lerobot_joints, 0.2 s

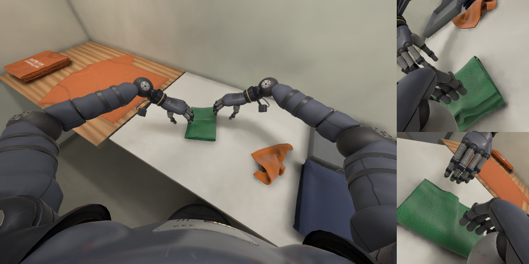R joints 69 35 -76 75 117 -57 -63, 581 -73 80, 1 23 -97, 5 97 23, 61, tips 15 9 124, 21 85 125, 4 85 125, -13 86 122, -27 87 109. L joints 69 48 -79 93 112 -56 -62, 521 125 78, 6 -14 -99, 4 99 -14, 57, tips 15 -11 124, 21 -83 126, 4 -83 125, -12 -83 122, -27 -85 109. Torso joints 662. Base. Head 6 54. Camera 123 7 563, 58 6 -81, 10 -100 0
{"right_j1.pos": 69.4, "right_j2.pos": 34.8, "right_j3.pos": -76.4, "right_j4.pos": 75.1, "right_j5.pos": 116.6, "right_j6.pos": -57.4, "right_j7.pos": -62.6, "right_grip.pos": 64, "right_thumb_x.pos": 15.0, "right_thumb_y.pos": 8.9, "right_thumb_z.pos": 124.5, "right_index_x.pos": 21.2, "right_index_y.pos": 85.4, "right_index_z.pos": 125.3, "right_middle_x.pos": 3.8, "right_middle_y.pos": 85.1, "right_middle_z.pos": 125.4, "right_ring_x.pos": -12.9, "right_ring_y.pos": 86.2, "right_ring_z.pos": 121.6, "right_little_x.pos": -27.3, "right_little_y.pos": 87.4, "right_little_z.pos": 109.1, "left_j1.pos": 69.1, "left_j2.pos": 47.9, "left_j3.pos": -78.8, "left_j4.pos": 92.8, "left_j5.pos": 112.3, "left_j6.pos": -56.1, "left_j7.pos": -61.8, "left_grip.pos": 59, "left_thumb_x.pos": 14.8, "left_thumb_y.pos": -10.9, "left_thumb_z.pos": 124.2, "left_index_x.pos": 21.0, "left_index_y.pos": -82.8, "left_index_z.pos": 125.6, "left_middle_x.pos": 3.7, "left_middle_y.pos": -82.9, "left_middle_z.pos": 125.3, "left_ring_x.pos": -12.2, "left_ring_y.pos": -83.4, "left_ring_z.pos": 122.0, "left_little_x.pos": -27.5, "left_little_y.pos": -85.3, "left_little_z.pos": 109.3, "t1.pos": 662.0, "forward.pos": 0.0, "left.pos": 0.0, "turn_left.pos": 0.0, "pan.pos": 5.7, "tilt.pos": 54.3}

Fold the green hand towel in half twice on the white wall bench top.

{"right_j1.pos": 69.1, "right_j2.pos": 35.4, "right_j3.pos": -75.8, "right_j4.pos": 74.1, "right_j5.pos": 117.1, "right_j6.pos": -58.4, "right_j7.pos": -64.0, "right_grip.pos": 64, "right_thumb_x.pos": 15.1, "right_thumb_y.pos": 8.5, "right_thumb_z.pos": 124.5, "right_index_x.pos": 20.8, "right_index_y.pos": 85.3, "right_index_z.pos": 125.3, "right_middle_x.pos": 3.8, "right_middle_y.pos": 85.1, "right_middle_z.pos": 125.4, "right_ring_x.pos": -12.9, "right_ring_y.pos": 86.0, "right_ring_z.pos": 121.6, "right_little_x.pos": -27.4, "right_little_y.pos": 88.0, "right_little_z.pos": 109.1, "left_j1.pos": 71.0, "left_j2.pos": 47.0, "left_j3.pos": -82.9, "left_j4.pos": 97.3, "left_j5.pos": 107.3, "left_j6.pos": -52.0, "left_j7.pos": -55.3, "left_grip.pos": 61, "left_thumb_x.pos": 14.9, "left_thumb_y.pos": -10.4, "left_thumb_z.pos": 124.2, "left_index_x.pos": 21.0, "left_index_y.pos": -83.1, "left_index_z.pos": 125.6, "left_middle_x.pos": 3.7, "left_middle_y.pos": -83.2, "left_middle_z.pos": 125.3, "left_ring_x.pos": -12.1, "left_ring_y.pos": -83.8, "left_ring_z.pos": 122.0, "left_little_x.pos": -27.4, "left_little_y.pos": -85.8, "left_little_z.pos": 109.3, "t1.pos": 661.9, "forward.pos": 0.0, "left.pos": 0.0, "turn_left.pos": 0.0, "pan.pos": 5.6, "tilt.pos": 54.3}
